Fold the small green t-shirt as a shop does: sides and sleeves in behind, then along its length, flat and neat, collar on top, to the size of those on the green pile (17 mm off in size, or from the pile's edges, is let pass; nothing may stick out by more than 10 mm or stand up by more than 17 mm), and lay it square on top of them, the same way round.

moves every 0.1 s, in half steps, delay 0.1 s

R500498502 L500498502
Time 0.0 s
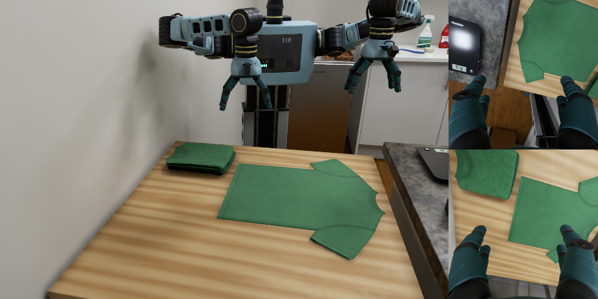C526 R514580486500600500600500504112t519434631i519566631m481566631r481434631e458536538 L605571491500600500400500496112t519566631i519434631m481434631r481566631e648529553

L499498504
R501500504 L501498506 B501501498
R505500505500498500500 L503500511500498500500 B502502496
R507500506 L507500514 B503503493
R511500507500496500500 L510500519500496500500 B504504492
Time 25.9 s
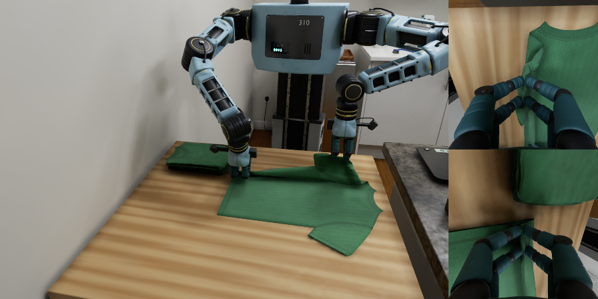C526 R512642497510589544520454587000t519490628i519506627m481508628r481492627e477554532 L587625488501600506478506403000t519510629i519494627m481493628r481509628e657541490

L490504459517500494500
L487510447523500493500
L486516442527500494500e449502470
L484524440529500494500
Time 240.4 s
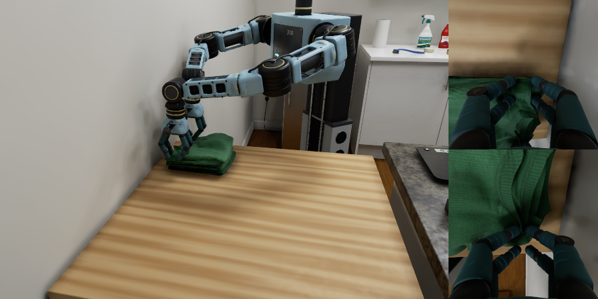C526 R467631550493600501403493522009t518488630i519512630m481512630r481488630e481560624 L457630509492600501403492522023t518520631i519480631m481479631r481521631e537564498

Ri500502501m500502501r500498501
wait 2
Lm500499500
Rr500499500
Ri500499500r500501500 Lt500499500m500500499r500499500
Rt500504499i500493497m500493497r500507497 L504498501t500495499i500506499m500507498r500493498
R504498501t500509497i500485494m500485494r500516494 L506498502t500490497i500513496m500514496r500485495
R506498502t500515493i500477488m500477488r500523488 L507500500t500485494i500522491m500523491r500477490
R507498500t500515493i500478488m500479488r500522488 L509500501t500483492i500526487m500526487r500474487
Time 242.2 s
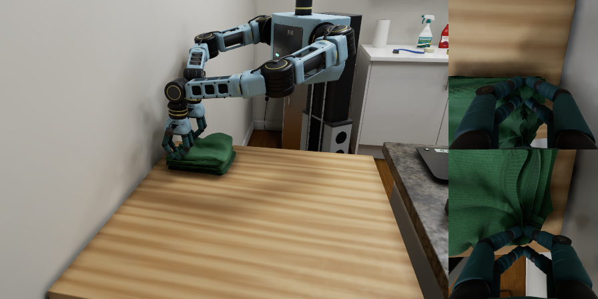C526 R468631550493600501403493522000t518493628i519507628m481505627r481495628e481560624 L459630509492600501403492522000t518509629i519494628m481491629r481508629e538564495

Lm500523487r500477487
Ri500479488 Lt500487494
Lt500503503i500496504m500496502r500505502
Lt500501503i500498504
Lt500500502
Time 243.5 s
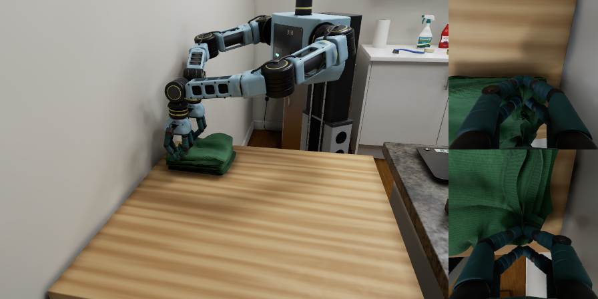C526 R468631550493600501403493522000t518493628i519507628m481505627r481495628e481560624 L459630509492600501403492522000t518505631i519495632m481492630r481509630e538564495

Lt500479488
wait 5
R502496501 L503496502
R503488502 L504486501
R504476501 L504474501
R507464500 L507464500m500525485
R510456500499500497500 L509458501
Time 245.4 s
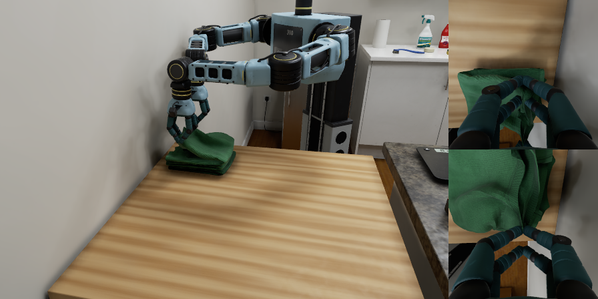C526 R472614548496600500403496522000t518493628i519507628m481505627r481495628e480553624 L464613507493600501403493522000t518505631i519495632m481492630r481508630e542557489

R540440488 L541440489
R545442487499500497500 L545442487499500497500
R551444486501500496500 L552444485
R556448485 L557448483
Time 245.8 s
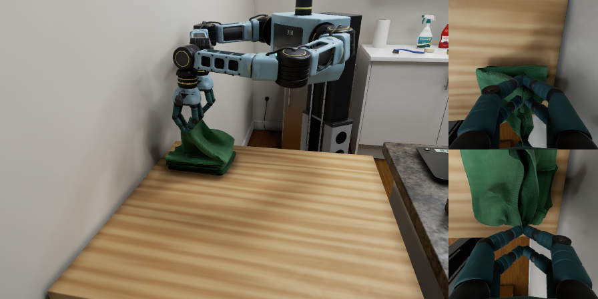C526 R479603546497600500403497522000t518493628i519507628m481505627r481495628e480548622 L470603505493600501403493522000t518505631i519495632m481492630r481508630e548553482

R562454484501500496500 L563456482
R566460482 L566462482499500497500
R570466480498500496500 L570468480
R574472480 L572472479501500496500
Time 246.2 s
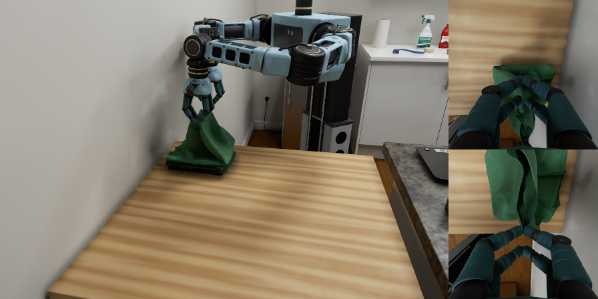C526 R488596543499600500402499522000t518493628i519507628m481505627r481495628e482545618 L480596502494600501403494522000t518505631i519495632m481492630r481508630e556551476

R578476478498500496500 L578478478
R581480478 L581482478
R581488478499500494500 L582488476
R581496478 L583496477499500497500
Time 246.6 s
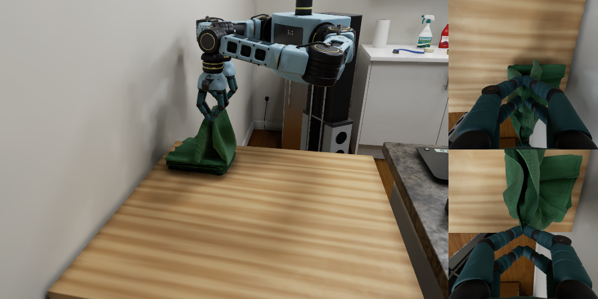C526 R501592539501600499403501522000t518493628i519507628m481505627r481495628e484544613 L492592498495600501403495522000t518505631i519495632m481492630r481508630e567550471

R581504478 L582504479
R582512479499500497500 L582512479
R581520480498500496500 L580520479
R578526481499500494500 L578526478501500496500
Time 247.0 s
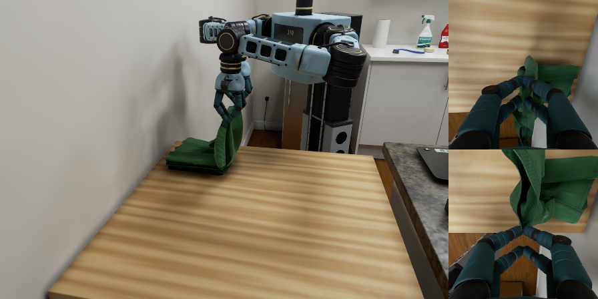C526 R514593535502600499403503522000t518493628i519507628m481505627r481495628e488545607 L505593494495600500403495522000t518505631i519495632m481492630r481508630e580551467

R573530482 L574532480
R567534483498500496500 L567536483
R562542484498500496500 L562542484499500497500
R559550485 L558548486
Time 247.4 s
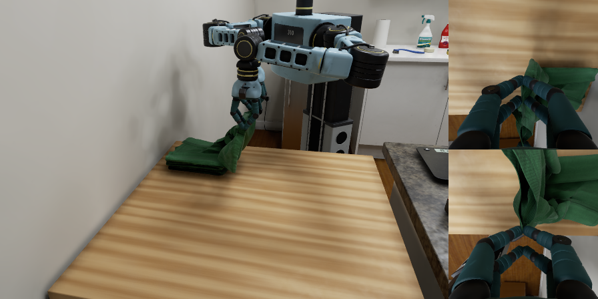C526 R525598531505600499403505522000t518493628i519507628m481505627r481495628e492547601 L516598490497600501403497522000t518505631i519495632m481492630r481508630e592551466

R555556487498500496500 L554556488
R550560488498500496500 L551560489
R544562492 L546564490499500497500
R539564493499500497500 L540562491
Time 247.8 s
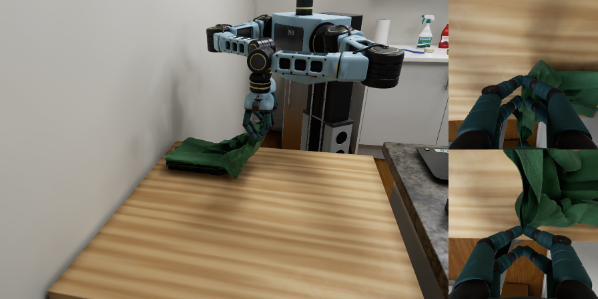C526 R534607529507600498403507522000t518493628i519507628m481505627r481495628e495552597 L525607488497600501403497522000t518505631i519495632m481492630r481508630e601551467

R535564495498500496500 L533562494
R531564497 L531562494
R527562496498500496500 L527560496
R524560497 L526560498
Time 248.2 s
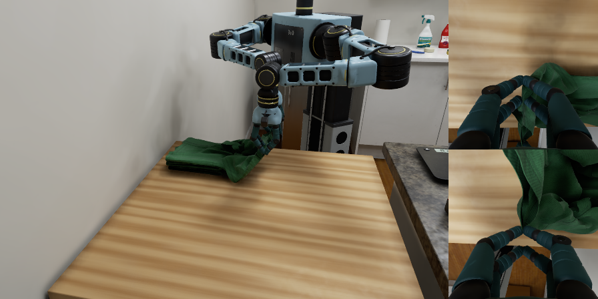C526 R539616527508600498403508522000t518493628i519507628m481505627r481495628e497556596 L530617487498600501402498522000t518505631i519495632m481492630r481508630e604552468

R521558497 L522558500498500499500
R517556500499500497500 L520558499
R516554501 L516554499
R513552502 L513552499
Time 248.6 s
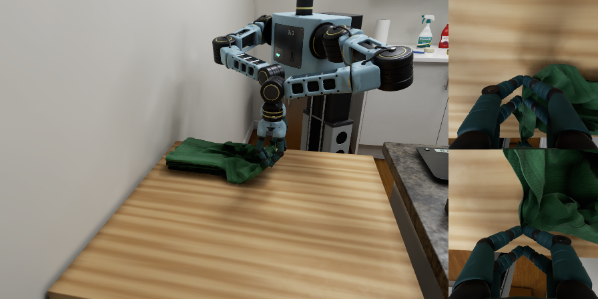C526 R543627527510599498403510522000t518493628i519507628m481505627r481495628e501562594 L534628486499600500402499522000t518505631i519495632m481492630r481508630e606553468

R512548501498500499500 L512548501
R509546501498500499500 L509544501500500500500
R507542500 L509542501
R506538502498500499500 L506536502
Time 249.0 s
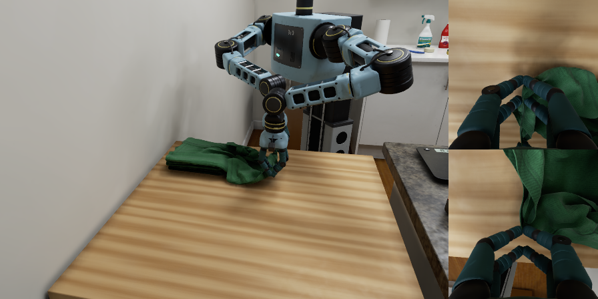C526 R544635526511599498403511522000t518493628i519507628m481505627r481495628e503565593 L535636485499600500402499522000t518505631i519495632m481492630r481508630e605555468

R504526501 L505524503
R503514502498500499500 L503512502
hold
hold
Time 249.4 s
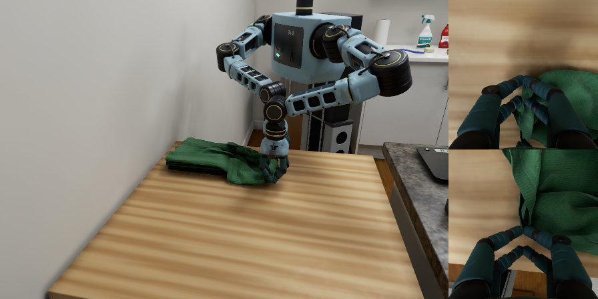C526 R545640526511599497403512522000t518493628i519507628m481505627r481495628e503567593 L536640485499600500402499522000t518505631i519495632m481492630r481508630e605555468

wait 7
R506498502498500496500 L503500502
R513500499498500492500
R520500499497500486500 L506500502
R526500498497500483500 L507500500
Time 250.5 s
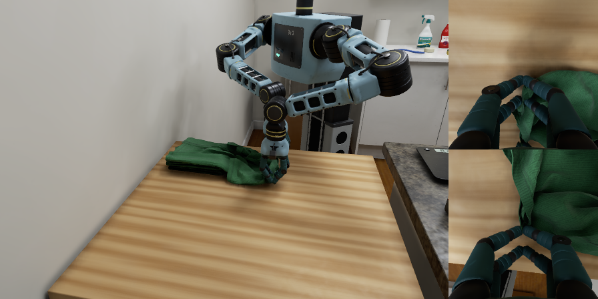C526 R546640526514599497403514522000t518493628i519507628m481505627r481495628e503568594 L536640485499600500402499522000t518505631i519495632m481492630r481508630e605555468

R528500498495500482500 L510502500
R529500496495500479500 L510502500
R529502496495500479500 L512502501
R531502497496500478500 L511502502
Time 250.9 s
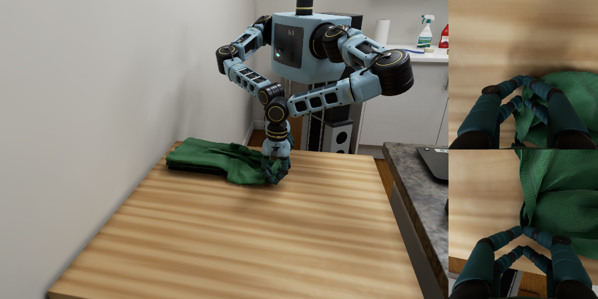C526 R550640525524597495405524521000t518493628i519507628m481505627r481495628e503571595 L537640485499600500402499522000t518505631i519495632m481492630r481508630e606555468

R529502496495500479500 L511502502
R529504496495500479500 L509502501
R527504496495500482500 L509500501
R523502499496500485500 L507500500
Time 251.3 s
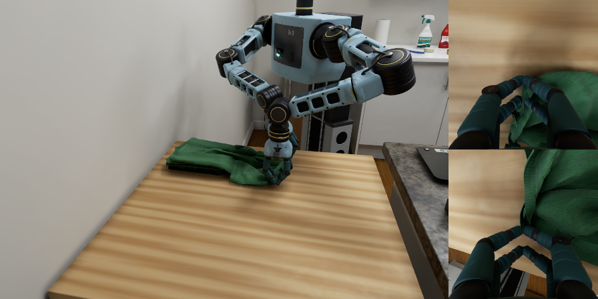C526 R555640524535593492409536521000t518493628i519507628m481505627r481495628e504574596 L539641485499600500402499522000t518505631i519495632m481492630r481508630e607554468

R514500500497500491500
R509500501
hold
hold
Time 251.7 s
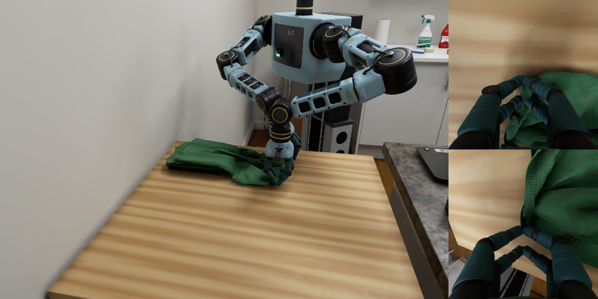C526 R557641523540591491411541520000t518493628i519507628m481505627r481495628e504576597 L539641484499600500402499522000t518505631i519495632m481492630r481508630e608554469

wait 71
Rt500513494i500480489m500482490 Lt500480488
Rt500512495i500481490m500483491r500517491 Lt500486492i500523486m500519490r500481490
Ri500482490m500484491 Lt500497497i500507494m500508497r500492497
Rt500511495i500482491m500484492r500516492 Lt500505499i500496498m500499501r500501501
Ri500484492m500486493r500515493 Lt500505500i500495499m500498501r500502501
Rt500509496i500485493m500487494r500513494 Lm500498501r500502501
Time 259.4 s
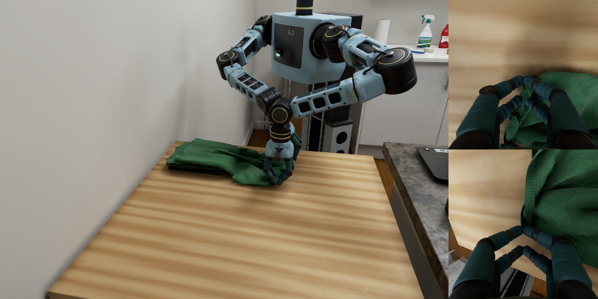C526 R558641523540591491411541520000t519493629i519507629m481505628r481494628e504576597 L539641484499600500402499522000t518508631i519492631m481491631r481509631e608554469

Ri500486493m500488494r500512494 Lt500505501i500495501m500495501r500505501
Rt500505498i500490496m500492496r500508496 Li500496500m500497500r500503500
Rt500499500i500499500m500501500r500499500
Rt500495502i500505502m500507502r500494502
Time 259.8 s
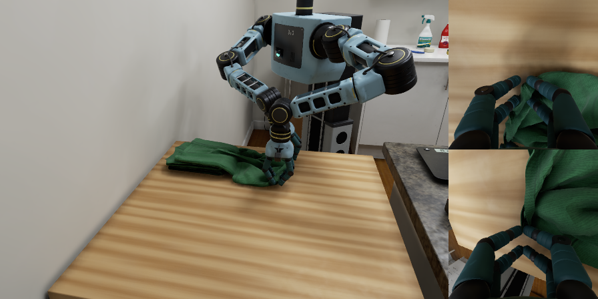C526 R558641523540591491411541520000t519492629i519508629m481506628r481494629e504576597 L539641484499600500402499522009t518513632i519488631m481487631r481513631e608554469

Rt500492502i500509502m500510503r500491502 Lt500502500i500497500m500497500r500503500
Rt500492502i500510502 Li500497500
Rt500496500i500506501
Rt500499500
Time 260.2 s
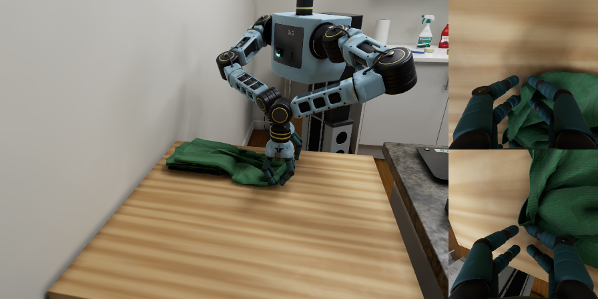C526 R558641523540591491411541520015t519485631i519515631m481514631r481486631e504576597 L539641484499600500402499522013t518515632i519485631m481485631r481515631e608554469

Rt500498500i500502500m500503500r500496500 Lt500503500i500497500m500497500r500503500
Ri500502500m500503500
hold
hold
Rt500497500i500503500m500503500r500497500 Lt500503500i500497500m500497500r500503500
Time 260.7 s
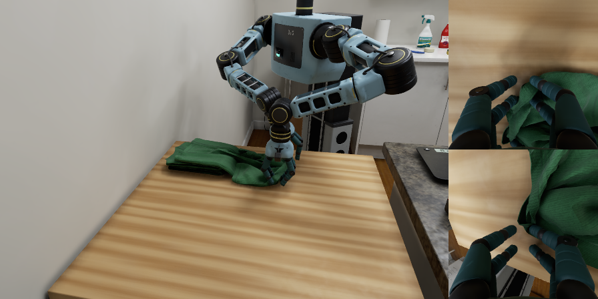C526 R558641523540591491411541520020t519482631i519518631m481518631r481482631e504576597 L539641484499600500402499522019t518518632i519482631m481482631r481518631e608554469

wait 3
Rt500497500i500503500m500503500r500497500 Lt500503500i500497500m500497500r500503500
Lr500503500
hold
hold
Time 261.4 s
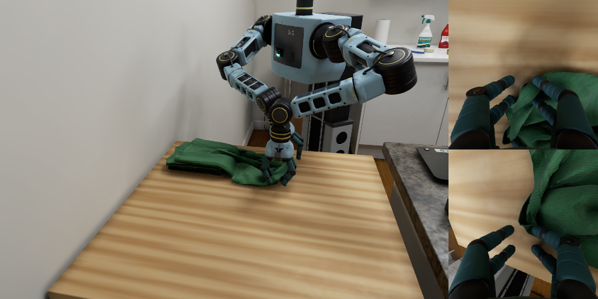C526 R558641523540591491411541520029t519477631i519522631m481522631r481477631e504576597 L539641484499600500402499522029t518523632i519478631m481477631r481522631e608554469

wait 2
R501498503
R503494502501500503500 L506494502
R506488502501500506500 L512488501
R509480501502500508500 L514480500
R509476501503500509500 L513476499
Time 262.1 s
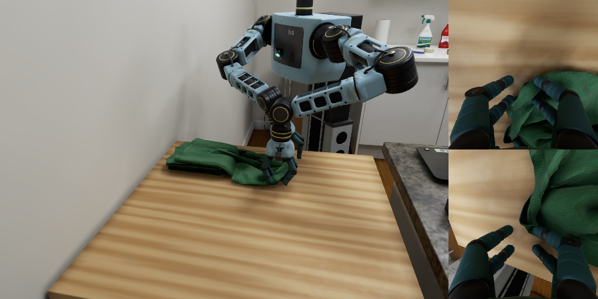C526 R558639523538592491410539521030t519477631i519523631m481523631r481477631e505574596 L541640484499600500402499522029t518523632i519477631m481477631r481523631e609553469

R506470502502500511500 L509470501
R503466502502500511500 L503466502
R501462503502500511500 L501460503499500497500
R501458503503500509500 L499458502
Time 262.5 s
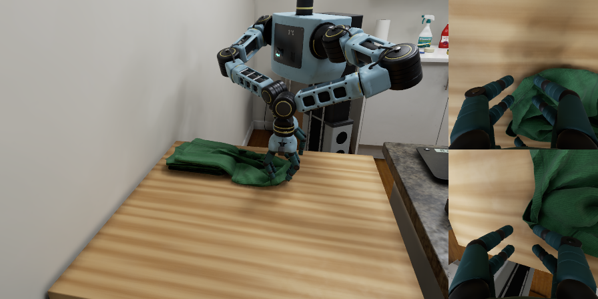C526 R558635523532594493408533521030t519477631i519523631m481523631r481477631e505571594 L542635484499600500402499522029t518523632i519477631m481477631r481523631e611551469

R501454503502500508500 L499454502
R501452503502500508500 L499454502
R495452507500500510500 L496452502
R485454514502500511500 L490452500
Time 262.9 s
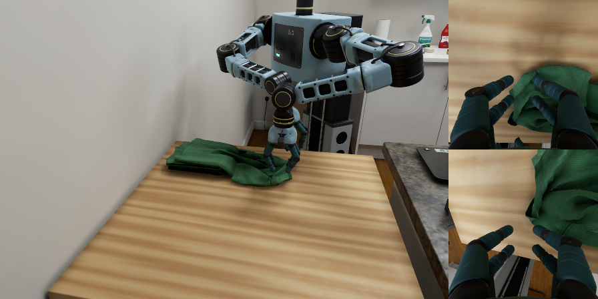C526 R558627523528596494407528522030t519477631i519523631m481523631r481477631e504566592 L541628484500600500402500522030t518523632i519477631m481477631r481523631e613550470

R468452522502500511500 L481450496
R451452532503500509500 L473450494
R437450542503498509500 L465448491
R425452550503500509500e451478544 L459448489
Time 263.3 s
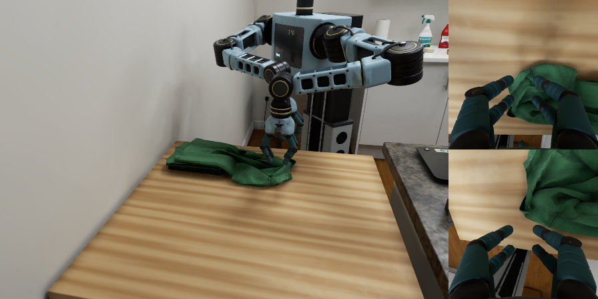C526 R552620527522597494405523522030t519477631i519523631m481523631r481477631e499561595 L537620483500600500402500522030t518523632i519477631m481477631r481523631e611550469

R416454556503500509500e446478555 L456450487
R410456557503500509500 L454454486
R407460558503500509500 L453460487
R407462558505498511500 L455466488
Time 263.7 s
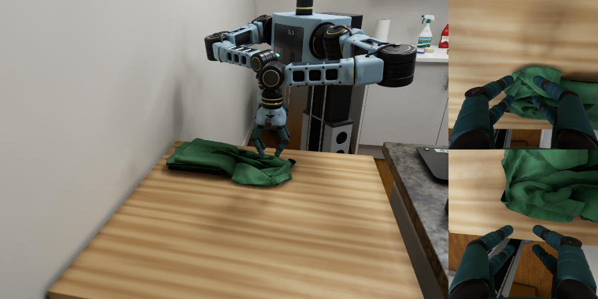C526 R539613535518598495404518522030t519477631i519523631m481523631r481477631e492558602 L531613480501600500402500522030t518523632i519477631m481477631r481523631e607551468

R408468556505500511500 L456472489e457502492
R408470553505500511500 L456476489
R406474552503500509500 L458478491
R403476553503500509500 L457480492
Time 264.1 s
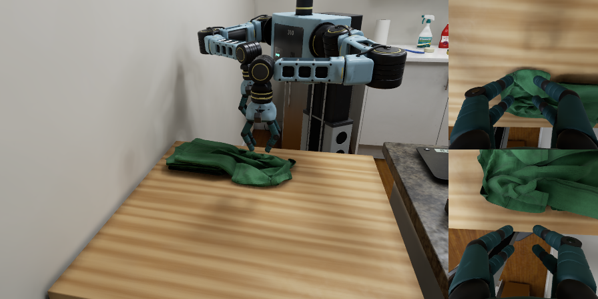C526 R522608544511599497403512522030t519477631i519523631m481523631r481477631e484553615 L523608478501600500402500522030t518523632i519477631m481477631r481523631e598551467

R399478555503500509500 L455482491
R395478554502500511500 L454484493
R391480554502500511500 L452486492
R387482556504500512500 L451488493
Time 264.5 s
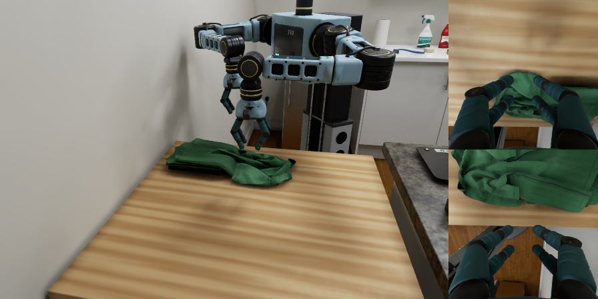C526 R508605551507600498403507522030t519477631i519523631m481523631r481477631e480551623 L516606476501600500402501522030t518523632i519477631m481477631r481523631e593552467

R384484556505500511500 L451490493
R388488554503500509500 L453494494
R419492541503500507500 L466496496
hold
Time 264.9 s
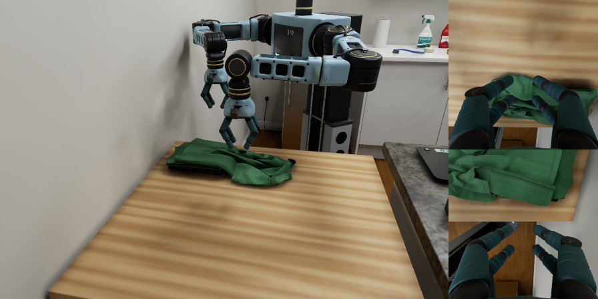C526 R488602560501600500403502522030t519477631i519523631m481523631r481477631e477548636 L508605475501600500402501522030t518523632i519477631m481477631r481523631e584553467

R485496511
hold
hold
hold
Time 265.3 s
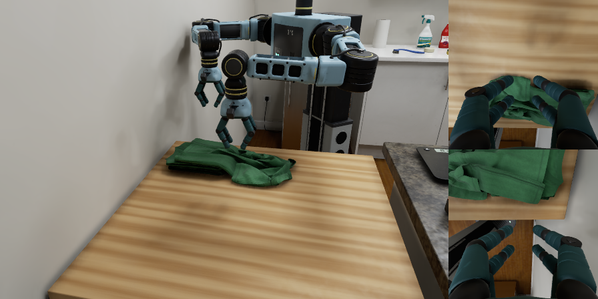C526 R486602561500600500403500522030t519477631i519523631m481523631r481477631e477548638 L507605475500600500402500522030t518523632i519477631m481477631r481523631e583553467

R501500503 B500500503
B499500511
B498501523
B497501536
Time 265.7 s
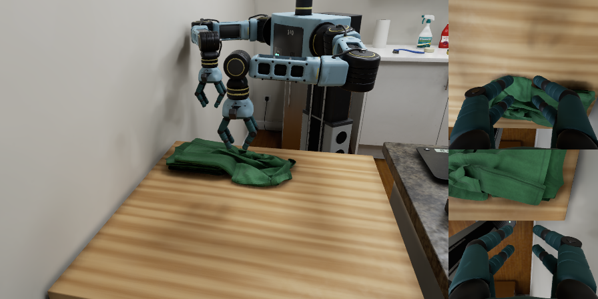C526 R486602560501600500402500521030t519477631i519523631m481523631r481477631e477548636 L509605473501600500402501520030t518523632i519477631m481477631r481523631e584553467

B496501548
B494501558
B494501567
B493501573
